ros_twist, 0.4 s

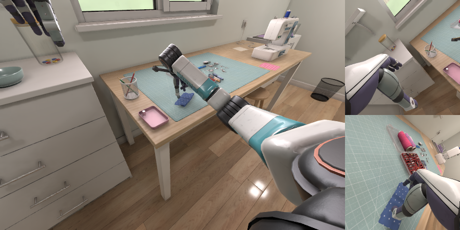R 599 -455 817, -18 -1 -98, 45 -89 -8, 40, tips 15 9 122, 15 91 122, 6 36 86, -8 31 78, -18 32 70. L 523 -50 1134, 0 0 -100, -100 0 0, 93, tips 15 10 122, 21 -103 119, 4 -105 123, -13 -106 119, -28 -102 98. Camera 149 -51 1179, 60 -46 -65, -61 -79 0

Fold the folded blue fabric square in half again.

right_twist: {linear: {x: -0.062, y: -0.023, z: 0.020}, angular: {x: 0.06, y: -0.28, z: 0.00}}
right_gripper: {position: 0.024}
right_thumb: {thumb_x: 0.000, thumb_y: 0.013, thumb_z: 0.000}
right_index: {index_x: 0.000, index_y: -0.033, index_z: 0.002}
right_middle: {middle_x: 0.000, middle_y: 0.000, middle_z: 0.000}
right_ring: {ring_x: 0.000, ring_y: 0.000, ring_z: 0.000}
right_little: {little_x: 0.000, little_y: 0.000, little_z: 0.000}
left_twist: {linear: {x: 0.000, y: 0.000, z: 0.000}, angular: {x: 0.00, y: 0.00, z: 0.00}}
left_gripper: {position: 0.093}
left_thumb: {thumb_x: 0.000, thumb_y: 0.000, thumb_z: 0.000}
left_index: {index_x: 0.000, index_y: 0.000, index_z: 0.000}
left_middle: {middle_x: 0.000, middle_y: 0.000, middle_z: 0.000}
left_ring: {ring_x: 0.000, ring_y: 0.000, ring_z: 0.000}
left_little: {little_x: 0.000, little_y: 0.000, little_z: 0.000}
